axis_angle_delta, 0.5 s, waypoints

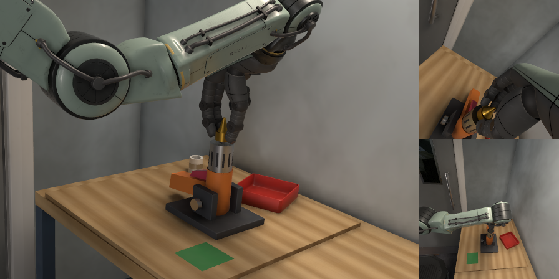R 717 -21 184, 0 0 -100, 18 98 0, 24, tips 21 33 149, 31 75 150, 8 76 150, -14 50 69. Camera 24 -684 450, 68 68 -29, 72 -69 8

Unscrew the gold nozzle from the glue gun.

position: 0.0 0.0 0.0; rotation: 0.00 0.00 -1.00 35.6; gripper: 2.6; thumb: 0.0 0.0 0.0; index: 0.0 0.3 0.0; middle: 0.0 0.3 0.0; ring: 0.0 -0.1 0.3
